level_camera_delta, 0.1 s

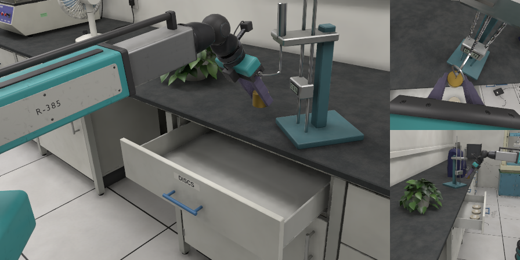R 160 457 1073, 47 82 32, 57 0 -82, 44. Camera 792, -3 45 89, 100 6 0

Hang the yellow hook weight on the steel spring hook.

R512505502500500500490
